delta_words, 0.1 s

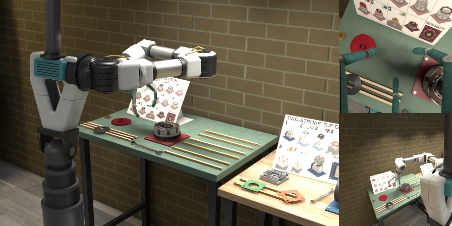R -133 719 2178, 8 91 40, 67 24 -70, 91, tips 0 -52 199, 45 26 199, -45 26 200. Camera 827, 0 32 95, 100 1 0

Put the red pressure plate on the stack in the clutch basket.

R left 60 down 22 away 55 tipnear 4 ccw 2 close 1t500500500i500500500m500500500
